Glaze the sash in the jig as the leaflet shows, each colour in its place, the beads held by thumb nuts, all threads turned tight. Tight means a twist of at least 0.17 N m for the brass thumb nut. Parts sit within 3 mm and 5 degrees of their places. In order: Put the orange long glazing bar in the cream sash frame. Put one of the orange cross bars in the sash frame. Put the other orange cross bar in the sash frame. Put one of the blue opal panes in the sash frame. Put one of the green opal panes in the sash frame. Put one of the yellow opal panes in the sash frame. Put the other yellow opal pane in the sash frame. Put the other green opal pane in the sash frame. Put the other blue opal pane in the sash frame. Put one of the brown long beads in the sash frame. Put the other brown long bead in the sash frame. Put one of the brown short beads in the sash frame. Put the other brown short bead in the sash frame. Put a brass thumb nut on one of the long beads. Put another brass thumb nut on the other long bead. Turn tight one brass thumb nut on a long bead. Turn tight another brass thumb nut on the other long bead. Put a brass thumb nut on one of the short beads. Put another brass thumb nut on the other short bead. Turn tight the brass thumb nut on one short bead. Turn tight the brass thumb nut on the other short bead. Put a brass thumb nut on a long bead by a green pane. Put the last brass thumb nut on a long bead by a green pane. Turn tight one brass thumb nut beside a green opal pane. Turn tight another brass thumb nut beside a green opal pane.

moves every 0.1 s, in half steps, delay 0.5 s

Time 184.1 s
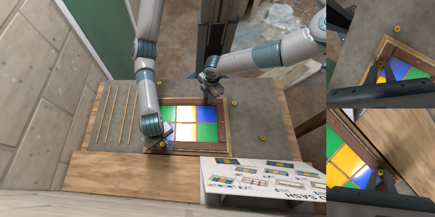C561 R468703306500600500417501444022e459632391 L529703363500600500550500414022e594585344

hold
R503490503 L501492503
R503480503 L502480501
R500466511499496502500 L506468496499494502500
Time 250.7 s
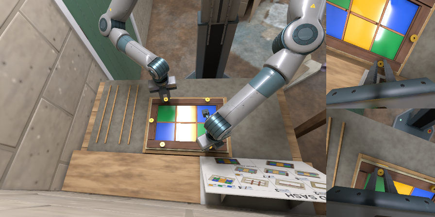C561 R474703368500600500600500498021e421629434 L523702301500600500594500533021e583601353

R504498501500660500500 L502496505500514500500
R504498501500660500500e609562528
R504498500500660500500
R504498500499660502500
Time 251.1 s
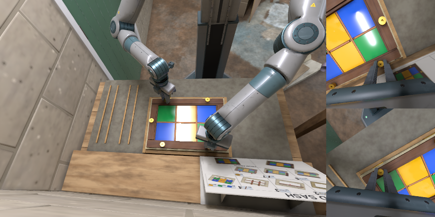C561 R474703368500600500564500423021e430638441 L523702301500600500588500452021e583600353

R504496500499660502500e635550510
R504498501499638502500
R504498501498590499500
R504498501498544499500
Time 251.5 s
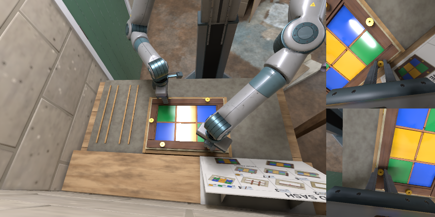C561 R474703368500600500481500402021e446649447 L523702301500600500577500437021e583600353

hold
hold
hold
R503496499500452500510 L502496505500452500510
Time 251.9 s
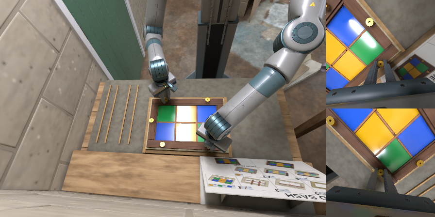C561 R474703368500600501417500444021e466657450 L523702301500600500577500437021e583600353

R503496499500406500509e412476490 L502496505500404500509e490510509
R502496501500366500500 L503496503500366500500
R501498503500354500500 L504498501500352500500
R501500503501348498500e374446476 L504498501500348500500
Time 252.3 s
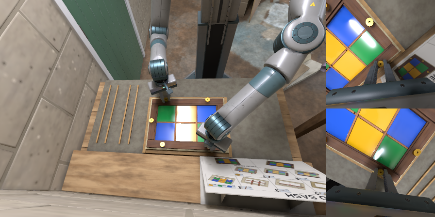C561 R474703368500600500405500470021e471658450 L523702301500600500577500437021e583600353

R501498503501348498500 L503498503500348500500
R501498503501346498500 L503496503500348500500
R501496503501346498500 L503496503500348500500
R501498503501346498500 L503496503499348502500
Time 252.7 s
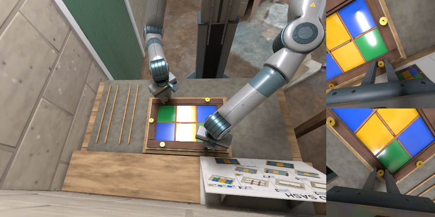C561 R474702368499600500423500436030e461656449 L523702301500600500596500471030e582601353

R501498503501348498500 L503498503499348502500
R501498503501348498500 L503498503499348502500
R501496503501348498500 L503498503500348500500
R500496504500348500500 L503496503500348500500
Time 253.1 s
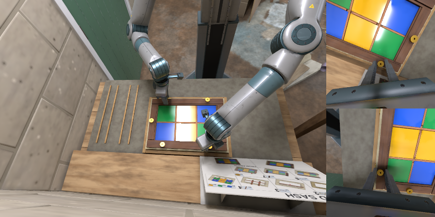C561 R474703368499600500497500400030e442647445 L523702301500600500585500553030e582602354

R501498503500348500500 L503496503500348500500
R501498503500348500500 L503498503500348500500
R501498503502348501500 L503498503500346500500
R501498503502348501500 L503498503500346500500
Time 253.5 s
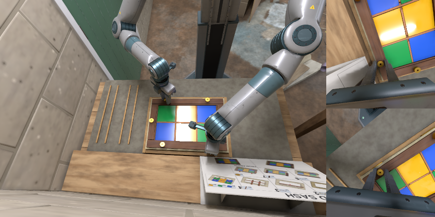C561 R474703368500600500574500433030e429637439 L523702301500600500516500599030e583603354

R501498503502348501500 L503496503498348499500e490514509
R499496502500348500500 L501496503500348500500
R501496503501348498500 L503496503500348500500
R501496503500348500500 L503498503500348500500
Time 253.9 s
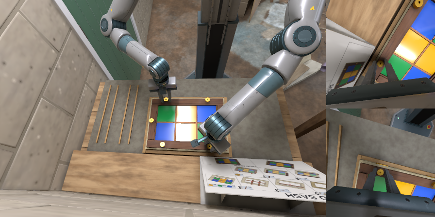C561 R474703368500600499599500512030e420628433 L523702301500600500436500577030e583604355

R502498501500348500500 L503498503500348500500
R502498501500348500500 L504498501500348500500
R501498503500348500500 L503496503500348500500
R501498503500348500500 L503496503501348498500
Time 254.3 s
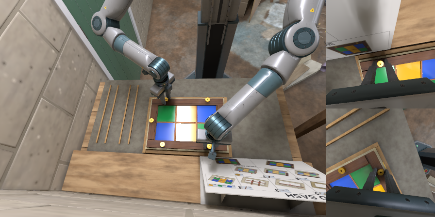C561 R474703368500600500556500583030e415620427 L523702301500600500400500502030e583606356

R503496503500348500500 L502496505501346498500
R501496503500348500500 L503498503500350500500
R502496501500348500500 L503498503500416500500
R502498501500348500500 L503498503500508500470
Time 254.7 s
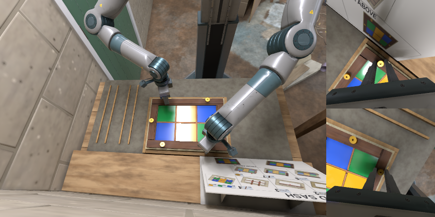C561 R474703368500600500474500597030e412613422 L523702301499600500433500426030e583607357

R502498501502348501500 L503496503500590500500
R501498503502348501500 L501496503500632500500
R501498503500400500500 L501496503498648499500
R501498503500490500500 L500496504499652502500
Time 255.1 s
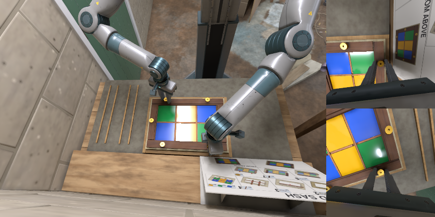C561 R474703368500600500410500544030e410607417 L523702301500600500512500401030e582609358

R501498503500576500470 L500496504499652502500
R502496501500626500500 L500496504499652502500
R504498501500646500500 L500496504499652502500
R502498501500652500500 L502496505499652502500
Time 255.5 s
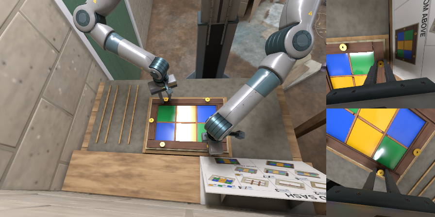C561 R474703368500600500408500461030e410602412 L523702301500600501490501401022e582608357

R504498501500652500500 L502496505499652502500
R504498501500652500500 L502496505500652500500
R504498501500652500500 L502496505500654500500
R504498501500652500500 L502496505500652500500
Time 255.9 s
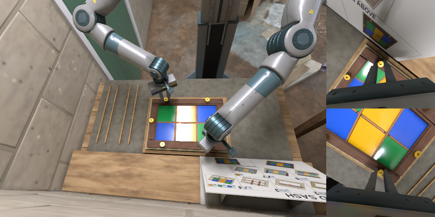C561 R474703368500600500403500475022e410603413 L523703301500600500419500442021e582606356

R504498501500652500500 L502496505500652500500
R504498501500652500500 L502496505500652500500
R504498501500652500500e516534525 L502496505500652500500
R504498501500652500500 L503496503500654500500
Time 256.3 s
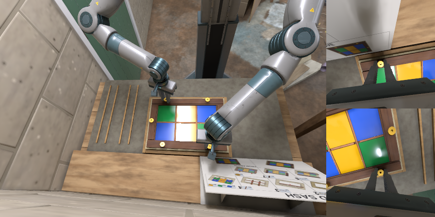C561 R474703368500600500417500556021e411608418 L523703301500600500403500523021e583605355

R504498501500652500500 L503496503500652500500
R504498501500654500500 L503496503500652500500
R504498501500654500500 L503496503500652500500
R504498501500652500500 L503496503500652500500e488500504
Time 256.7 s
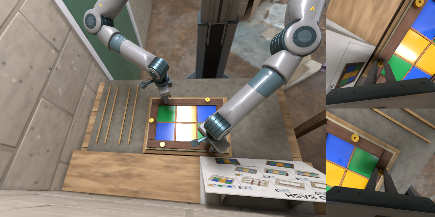C561 R474703368500600500488500599021e413614423 L523703301500600500454500589021e583604354

R504498501500652500500 L503496503500654500500
R504498501500652500500 L503496503500652500500
R504498501500652500500 L503496503500652500500
R502498501500652500500 L503496503500652500500
